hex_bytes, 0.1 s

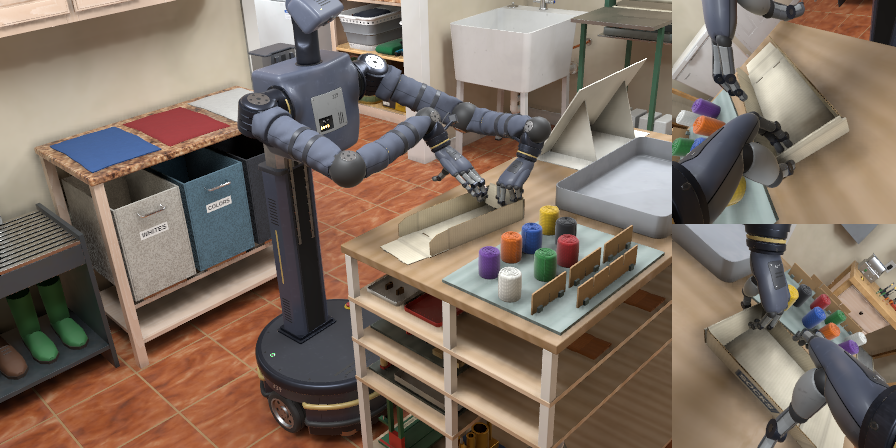R 273 878 1871, -4 100 8, 74 9 -67, 96, tips 15 -36 106, 21 130 107, 4 130 108, -13 131 104, -31 125 83. L 425 933 1878, 12 99 7, 84 -14 52, 16, tips 15 -31 123, 24 -62 124, 6 -63 123, -10 -43 56, -22 -42 51. Base. Camera 973, -4 45 89, 100 9 0

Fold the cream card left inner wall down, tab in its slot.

8937C080A8347BC72B001800800800800800800800800800800800800800800800800800800800800800FD1800800800800800800800800800800800800800800800800800800
